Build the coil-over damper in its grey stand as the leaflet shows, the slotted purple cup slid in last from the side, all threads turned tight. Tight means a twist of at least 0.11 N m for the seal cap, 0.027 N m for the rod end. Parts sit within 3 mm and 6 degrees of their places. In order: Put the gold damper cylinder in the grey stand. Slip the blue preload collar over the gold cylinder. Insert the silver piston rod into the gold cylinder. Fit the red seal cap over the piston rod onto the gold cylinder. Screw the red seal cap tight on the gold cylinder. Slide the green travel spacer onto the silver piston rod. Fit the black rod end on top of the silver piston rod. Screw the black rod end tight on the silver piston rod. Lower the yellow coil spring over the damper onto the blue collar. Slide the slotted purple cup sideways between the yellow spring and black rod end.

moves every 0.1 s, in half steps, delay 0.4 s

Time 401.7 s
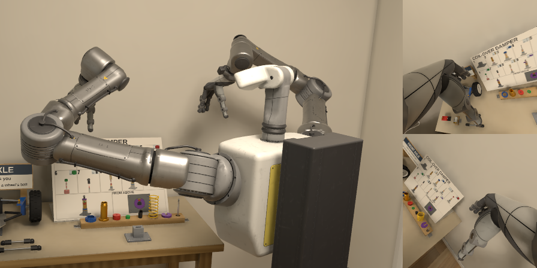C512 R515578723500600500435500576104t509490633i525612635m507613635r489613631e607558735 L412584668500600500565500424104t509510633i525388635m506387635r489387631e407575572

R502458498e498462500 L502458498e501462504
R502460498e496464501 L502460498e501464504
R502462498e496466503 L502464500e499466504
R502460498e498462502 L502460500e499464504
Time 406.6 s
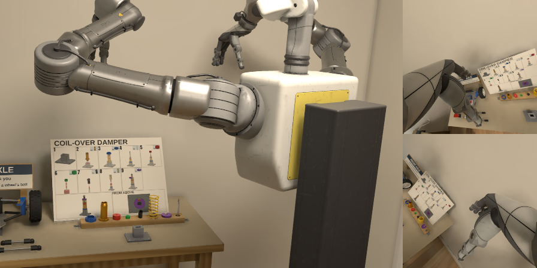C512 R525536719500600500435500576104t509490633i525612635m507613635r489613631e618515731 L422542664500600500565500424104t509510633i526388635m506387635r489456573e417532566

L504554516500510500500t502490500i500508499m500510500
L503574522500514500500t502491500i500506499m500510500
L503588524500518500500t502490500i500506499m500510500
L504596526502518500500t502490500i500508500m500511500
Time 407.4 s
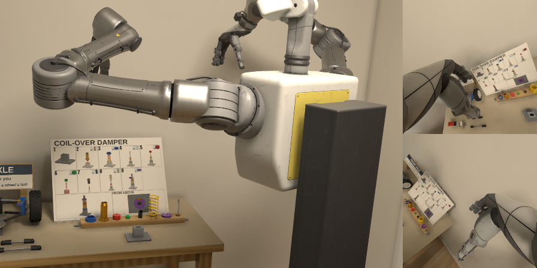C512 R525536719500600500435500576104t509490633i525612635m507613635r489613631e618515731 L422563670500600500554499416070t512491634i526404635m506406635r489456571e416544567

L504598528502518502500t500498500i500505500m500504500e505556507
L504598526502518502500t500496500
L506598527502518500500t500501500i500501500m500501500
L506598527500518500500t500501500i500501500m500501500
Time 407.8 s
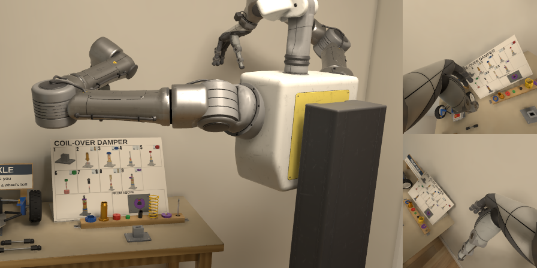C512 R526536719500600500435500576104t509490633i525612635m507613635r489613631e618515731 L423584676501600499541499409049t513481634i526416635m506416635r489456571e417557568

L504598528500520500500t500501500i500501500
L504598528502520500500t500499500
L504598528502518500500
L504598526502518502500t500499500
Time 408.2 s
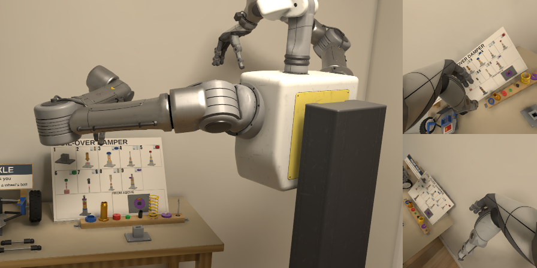C512 R526536719500600500435500576104t509490633i525612635m507613635r489613631e618515731 L424606682500600499528499404046t513480634i526418635m506419635r489456571e418568571

L504596526502518502500
L505598523500518500500e519540532
L505594521500518500500e519534532
L502590516502516500500e518534528
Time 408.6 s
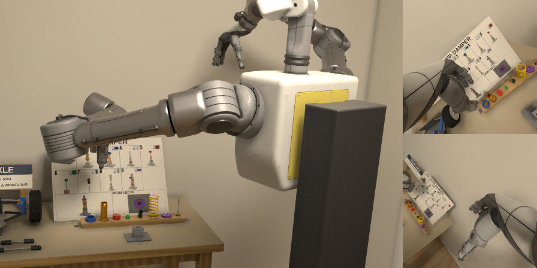C512 R526536719500600500435500576104t509490633i525612635m507613635r489613631e618515731 L424627689500600500514500401044t514480634i525419635m506420635r489456571e422579575

L501574508502514502500
L500552502502510502500
L500524500
L502506498
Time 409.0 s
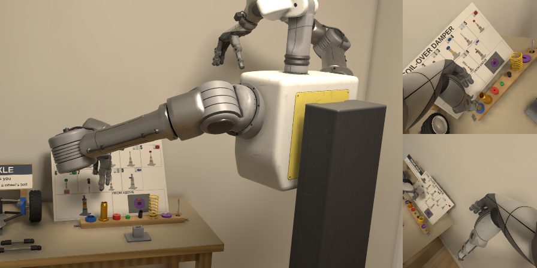C512 R526536719500600500435500576104t509490633i525612635m507613635r489613631e618515731 L425648694501600499501499400044t514479634i525419635m506420635r489456571e425587581

L502498498500500500500
hold
L500498498
hold
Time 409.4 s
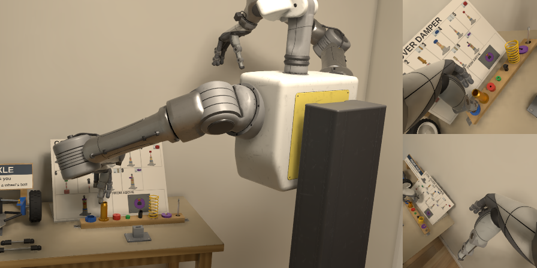C512 R526536719500600500435500576104t509490633i525612635m507613635r489613631e618515731 L425655694500600500496500400044t514479634i525419635m506420635r489456571e427590582

hold
hold
hold
L503496495
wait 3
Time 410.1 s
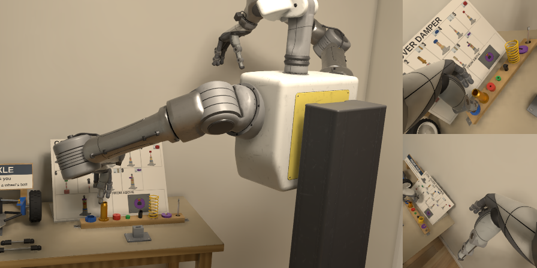C512 R526536719500600500435500576104t509490633i525612635m507613635r489613631e618515731 L425655694500600500496500400044t514479634i525419635m506420635r489456571e427590582

L502508500t500497500i500503500m500503500
L504520499t501495500i500505500m500505500
L504526499i500505500
L504526499t500496500i500502500
L504524499t501488498i499506499m500505499r500500498
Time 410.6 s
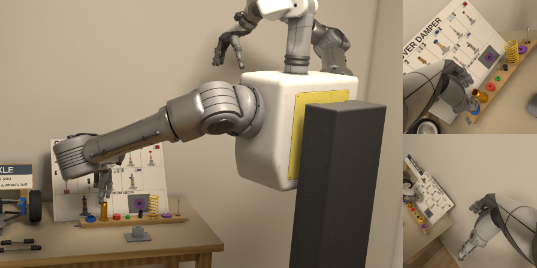C512 R526536719500600500435500576104t509490633i525612635m507613635r489613631e618515731 L425656694500600500496500400043t514479634i525420635m506420635r489456571e427590582

L502520498t500501500i500501500m501500500r500501500
L502510498t500502500r500500501
Lt499505501r500500501
hold
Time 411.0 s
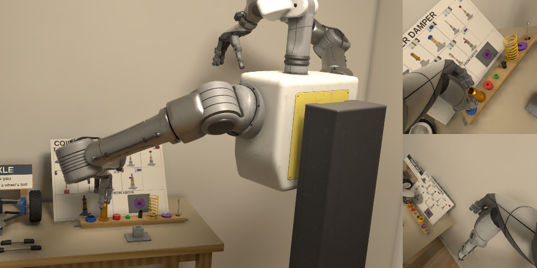C512 R526536719500600500435500576104t509490633i525612635m507613635r489613631e618515731 L426662694500600500496500400030t515472634i525425635m506426635r489456571e429593583

hold
L500500498t500498500i500502500m500502500
Lt501494500i500505500m500505500
L502500498
Lt501495500i500505500m500505500
Lt501496500i500505500m500505500
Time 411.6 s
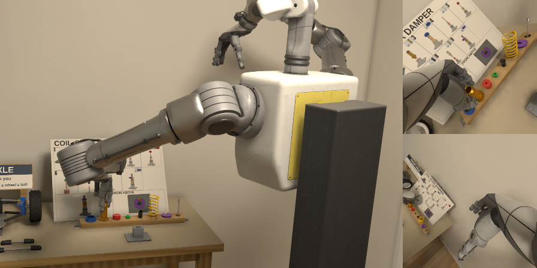C512 R526536719500600500435500576104t509490633i525612635m507613635r489613631e618515731 L426663694500600500496500400033t515474634i525425635m507425635r489457571e429594583

Lt501496500i500505500m500505500
Lt500499500i500501500m500501500
L500496498t500495498i500502499m499501499r500500499
L500484498t501490497i499504498m499503498r500500497
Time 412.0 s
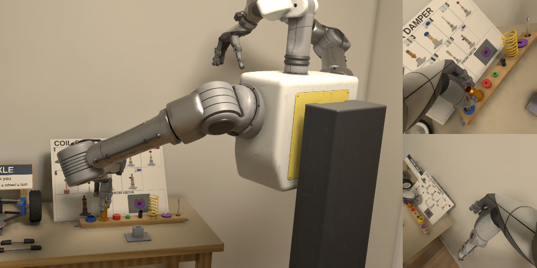C512 R526536719500600500435500576104t509490633i525612635m507613635r489613631e618515731 L426663694500600500496500400021t516468634i525431636m507431635r489457571e429594583

L502470498t501488496i499505498m499505497r500500497
L502454498t501490497m500505498r500500497
L505444495t501490497i499506498r500500497
L527446480t500490498r500500497
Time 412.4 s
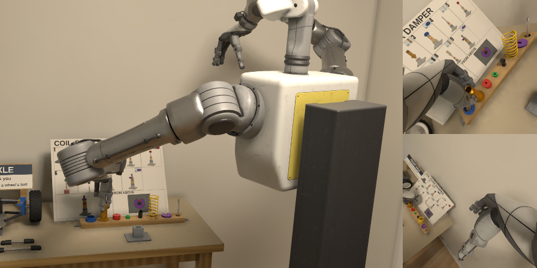C512 R526536719500600500435500576104t509490633i525612635m507613635r489613631e618515731 L426663694500600500496500400018t516467634i526433636m507432635r489457571e429594583

L551456462t500490498r500500497
L569474447t500490498r500499497
L577488442t500490497i499505499r500499497
L580496440t500490497r500499497
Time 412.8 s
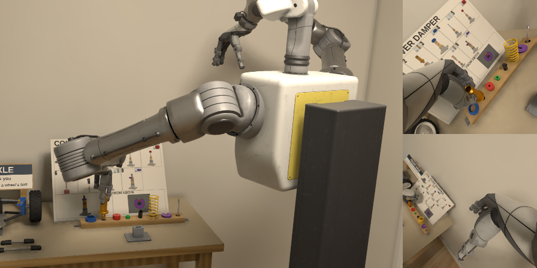C512 R526536719500600500435500576104t509490633i525612635m507613635r489613631e618515731 L426654694500600500496500400017t516466634i526433635m507432635r489457566e426590580

L578498442t500490497r500499498
L577502444t500490497i499506498
L569506449t500490497r500498499
L549514463t500490497e509516480
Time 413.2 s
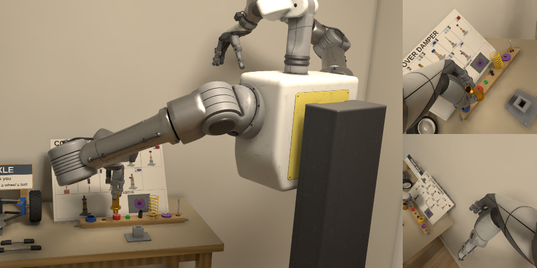C512 R526536719500600500435500576104t509490633i525612635m507613635r489613631e618515731 L441649683500600500496500400017t516466634i526433635m507432635r489456563e427593569

L529518478t500490497
L513512490t500490497
Lt500490497
Lt500490497
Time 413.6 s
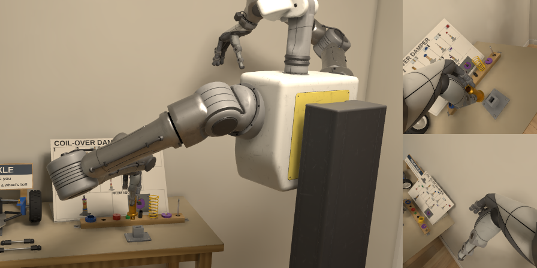C512 R526536719500600500435500576104t509490633i525612635m507613635r489613631e618515731 L454649673500600500497500400017t516466634i526433635m507432635r489454561e429597563

L502498498t500490497
Lt499490497
Lt499490497
Lt499490497
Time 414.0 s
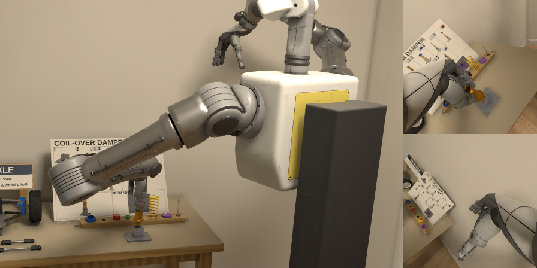C512 R525536719500600500435500576104t509490633i525612635m507613635r489613631e618515731 L458652670500600500496500400017t516466634i526433635m507432635r489453560e430599561

Lt499490497
Lt499490497
Lt499490497
Lt499490497
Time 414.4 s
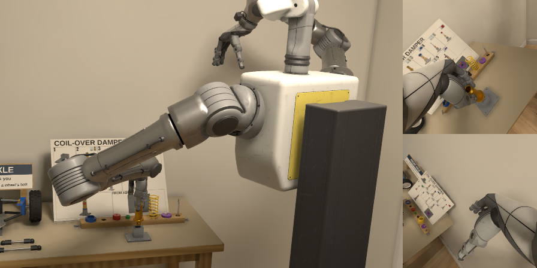C512 R526536719500600500435500576104t509490633i525612635m507613635r489613631e618515731 L458652670500600500496500400017t516466634i526433635m507433635r489453560e430599561

L502502500t499490497
L502508502502500502500t499490497
L502516502t499490497
L502520500t499490497
L502520498t499490497
L502518498t499490497
L502512498t499490497
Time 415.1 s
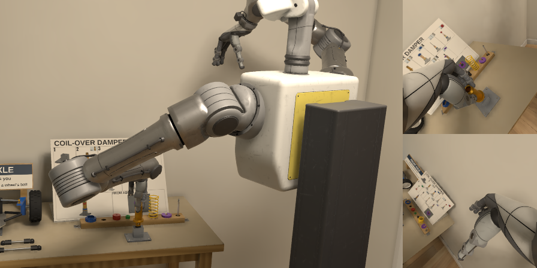C512 R526536719500600500435500576104t509490633i525612635m507613635r489613631e618515731 L458654671499600501496501400017t516466634i526433635m507433635r489453560e431600561

L502506498t499490497
Lt499490497
Lt498490497
Lt498490497i499505499
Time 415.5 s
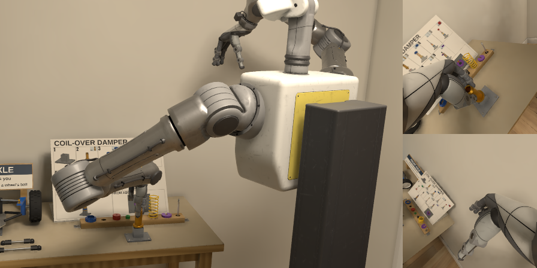C512 R526536719500600500435500576104t509490633i525612635m507613635r489613631e618515731 L458658671499600501496501400017t516466634i526433635m507433635r489453560e432603560

Lt498490497
Lt498490497
Lt498490497
Lt499495498i500503499m500502499
L500498498t500499500i500500499m500501500
Lt500501500i500499500m500499500
L500496500
L502490500t500501500i500499500m500499500
L502482498i500499500m500498500
L502470498t499505500i500495500m500495500
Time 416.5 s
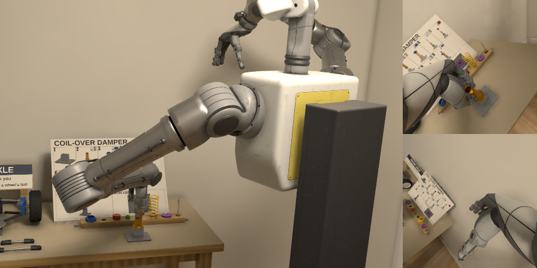C512 R526536719500600500435500576104t509490633i525612635m507613635r489613631e618515731 L458659671499600501496501400019t516467634i526432635m507432635r489453560e432603560

L502456498t499508500i500491500m500492500r500502505
L502456498t499508500i500491500m500492500r500503507
L502464498r500503507
L500476498r500501506
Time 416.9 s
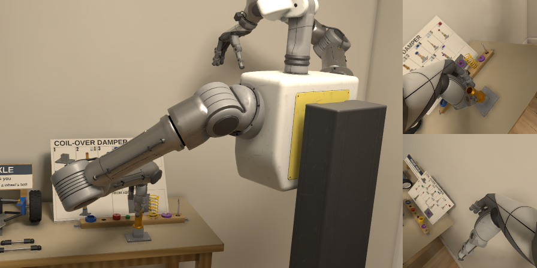C512 R526536719500600500435500576104t509490633i525612635m507613635r489613631e618515731 L458655671499600501496501400023t515469634i526430635m507429635r489453560e431601561

hold
hold
Lr500500501
hold
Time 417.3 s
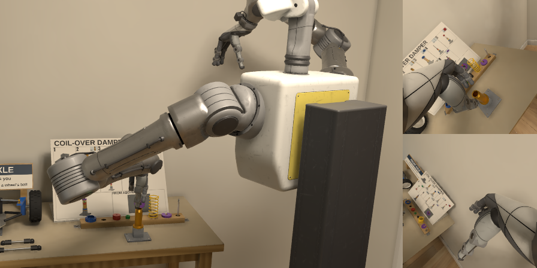C512 R526536719500600500435500576104t509490633i525612635m507613635r489613631e618515731 L458648671499600501496501400039t514477634i526421635m507421635r489457569e429597561

Lt500501500i500498500m500501500
Lt499508501i498490502m499509496
Lt497519502i496478502m499523478
Lt495527500i494477500m500529458
Lt496524498i494479497m501519454
Li494488497m501507471
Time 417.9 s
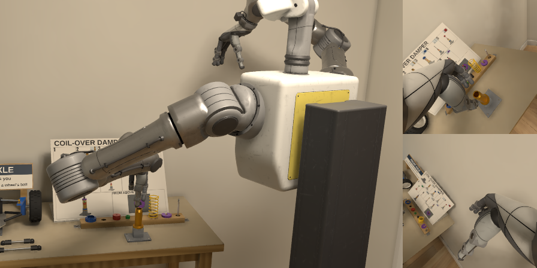C512 R526536719500600500435500576104t509490633i525612635m507613635r489613631e618515731 L458648671499600501496501400042t514479634i525418636m506424634r489457571e429597561

Lm501502491
Lm500500497
hold
L492498503500498498500t501495501i500503501
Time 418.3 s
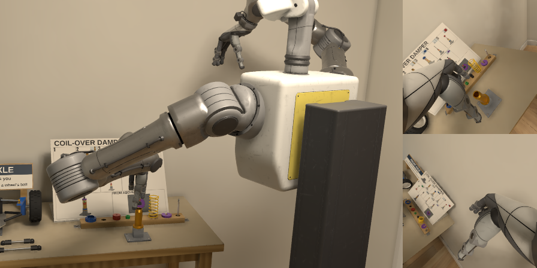C512 R526536719500600500435500576104t509490633i525612635m507613635r489613631e618515731 L458648671499600501496501400071t509508634i518389635m507453584r489457571e429597561

L477498509499496496500t501491501i500507501m500500499
L456498518501492490500t502489501i500509501
L433498528500488484500t502490500i500510500
L416498536501486480500t501491500i500509500
L407496540501484480500t501491500i500510500
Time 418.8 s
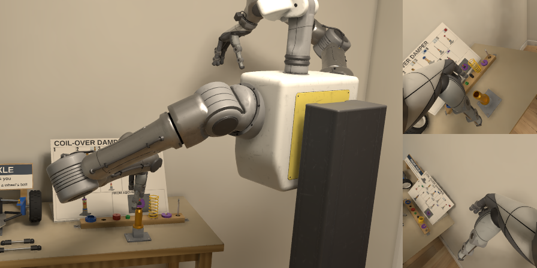C512 R526536719500600500435500576104t509490633i525612635m507613635r489613631e618515731 L457648671500600501497501400069t509507634i516390635m507453581r489457571e428596562

L403498540503482479500t502490500i500510500
L405498540503482479500t500501500i500499500
L408508538503482477500t500491499i501509499m500500498r500500499
L412526537505484479500t500501500i500501500m500500499r500500501
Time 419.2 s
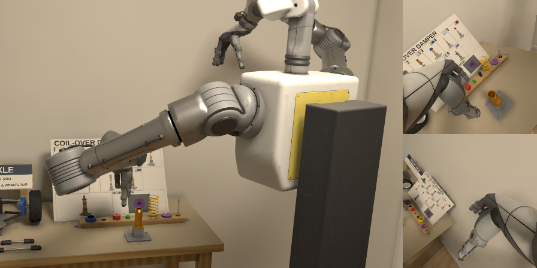C512 R526536719500600500435500576104t509490633i525612635m507613635r489613631e618515731 L445648677511599501504500400051t511495634i516402636m507453580r489457571e427593564

L427550529505484481500t500498500i500503500m500500501
L454570517505484481500t500502500i500501500m500500501r500500501
L477572507506484483500t500486498i501517498m500500499r500500498
L492560499504488489500t500502500i500501500m500500501r500500499
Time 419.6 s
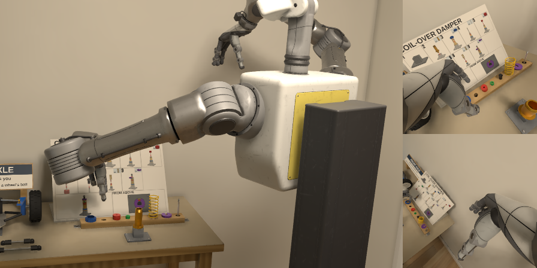C512 R526536719500600500435500576104t509490633i525612635m507613635r489613631e618515731 L423649687529596505518499402037t513486634i517412635m507453579r489457571e425589574

L501538496501494496500t500501500i500497500m500500501e512518514
Lt499503501i499494501m500500501r500500501e503504510
L504502499500498500500t500499500i500498500
hold
